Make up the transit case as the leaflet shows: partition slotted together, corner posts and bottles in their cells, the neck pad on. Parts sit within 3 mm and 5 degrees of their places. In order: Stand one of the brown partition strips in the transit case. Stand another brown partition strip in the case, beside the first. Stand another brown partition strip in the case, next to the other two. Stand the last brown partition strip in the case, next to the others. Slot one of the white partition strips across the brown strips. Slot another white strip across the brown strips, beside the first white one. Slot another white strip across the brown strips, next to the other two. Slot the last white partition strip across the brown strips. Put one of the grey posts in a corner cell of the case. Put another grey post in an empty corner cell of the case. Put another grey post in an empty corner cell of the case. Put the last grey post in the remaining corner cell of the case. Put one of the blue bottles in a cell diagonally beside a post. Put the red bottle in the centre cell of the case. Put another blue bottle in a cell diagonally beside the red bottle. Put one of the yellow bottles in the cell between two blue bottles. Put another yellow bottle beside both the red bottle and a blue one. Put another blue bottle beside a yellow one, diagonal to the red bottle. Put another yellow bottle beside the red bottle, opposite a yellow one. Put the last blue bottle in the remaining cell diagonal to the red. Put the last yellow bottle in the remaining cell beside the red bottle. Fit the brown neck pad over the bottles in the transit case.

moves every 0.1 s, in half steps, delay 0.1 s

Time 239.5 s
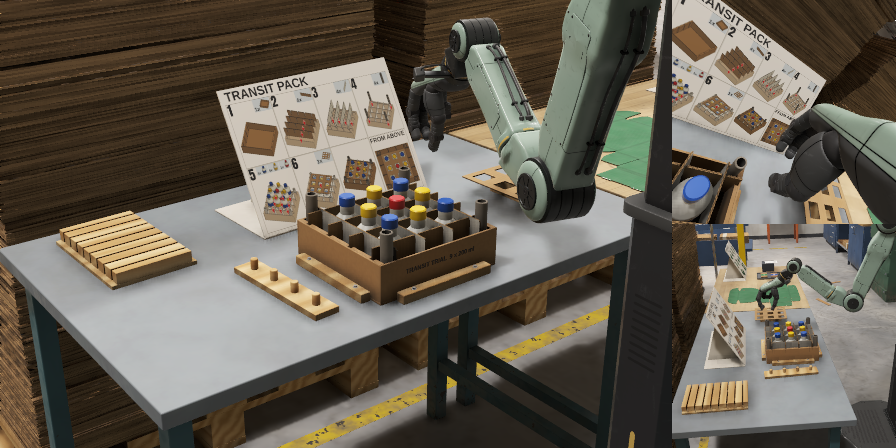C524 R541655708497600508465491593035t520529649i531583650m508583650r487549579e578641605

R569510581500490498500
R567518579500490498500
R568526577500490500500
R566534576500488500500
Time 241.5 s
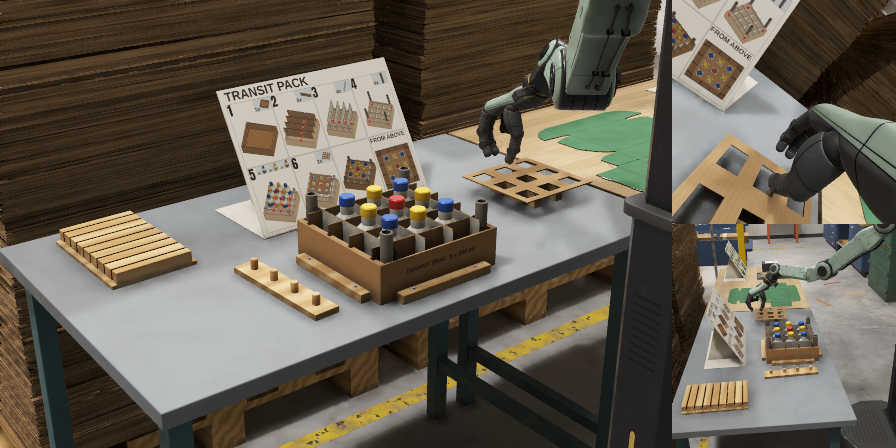C524 R582681755497600504443495582035t520529649i531583650m508583650r487549579e596613646

hold
R496518501t500503500i500497500m500496500
R492534503500498500500t500502500i500499500m500498500
R493534503t500508499i500497500m500496499r500500499
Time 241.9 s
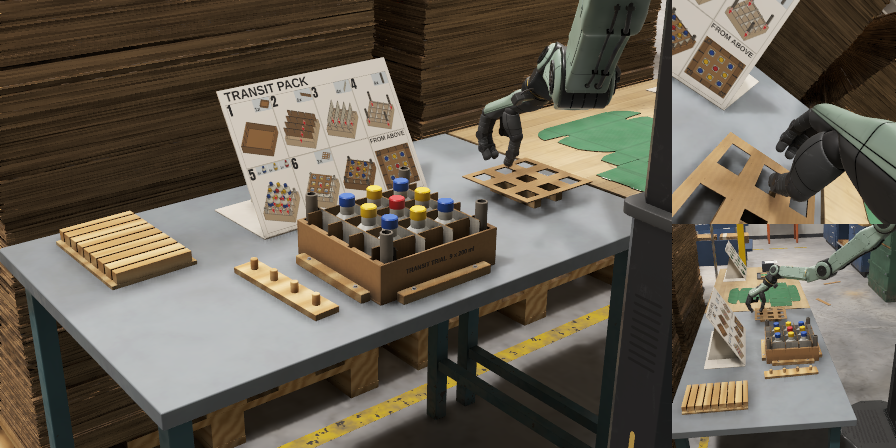C524 R581685755497600504442495582031t520531649i531582650m508581650r487549579e595611647

R498528502t500501500m500499500r500500501
R500518498t500503499m500497499r500499500
Rt501508498i500495499m499494498r500500497
Rt500499500i501500500m500499500r500499500
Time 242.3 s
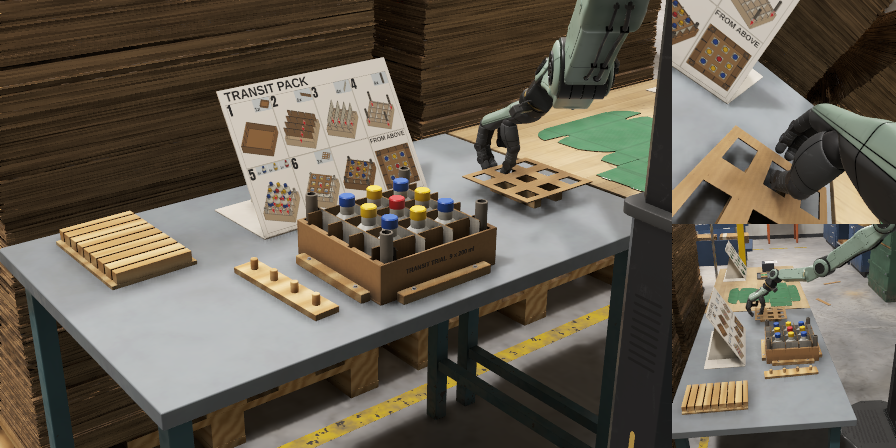C524 R581689755497600504442495581026t520534648i531580650m508578649r487548579e595609649

Rt500503500i500498500m500499500r500500499
Rt499496502i500501501m500501502r500500502
Rt500501501i500496500m500497501
Rt500502500i500496500m500496500
Rt500505500i500495500m500494500
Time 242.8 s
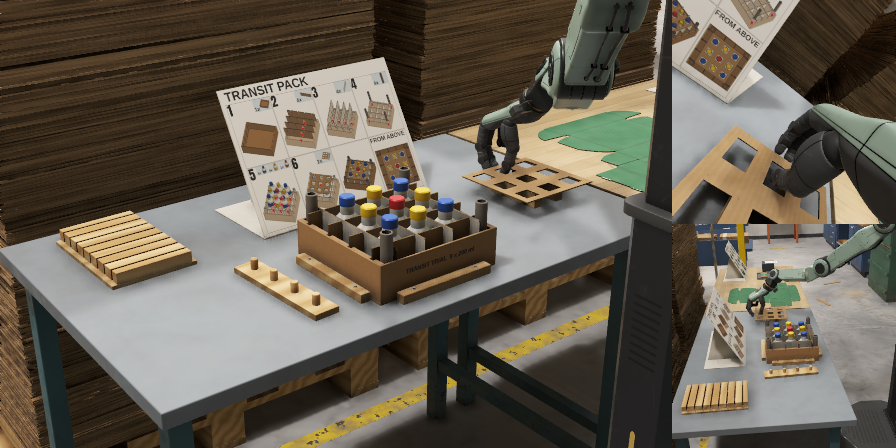C524 R581689755497600504442495581019t520537649i531575650m508574650r487548579e595609649

Ri500496500m500495500
Rt500503500i500495500m500495500
Rt500499500i500495500m500499500
Rt500501500i500499500m500499499
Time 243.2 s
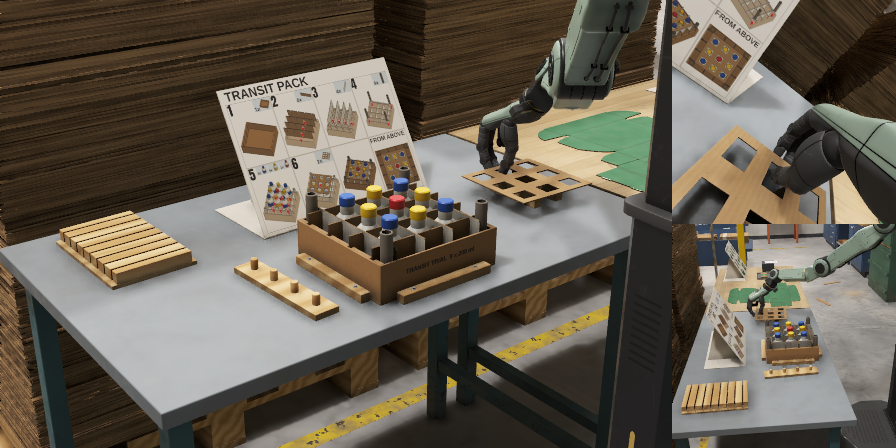C524 R581689755497600504442495581013t520539649i531571650m508570650r487548579e595609649

Rt500508498i499498499m500496498r500500499
Rt501516495i499496498m499493497r500500496
R500498500t502520493i498492497m499491496
R500490500m499491496r500500496
